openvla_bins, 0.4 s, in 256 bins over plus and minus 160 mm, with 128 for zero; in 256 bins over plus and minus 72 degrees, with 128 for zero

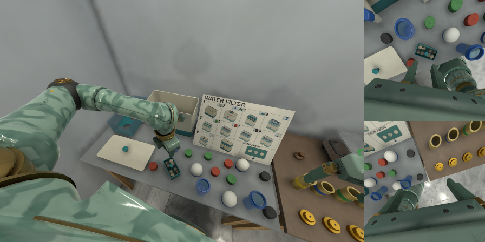R 421 184 333, 0 67 74, 91 30 -27, 110. L -55 124 509, 1 67 74, 58 60 -55, 34. Base. Head 24 48. Camera 641, 0 -67 -74

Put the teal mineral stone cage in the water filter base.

128 128 128 128 128 128 255 129 165 160 128 134 135 79 128 128 128 128 128
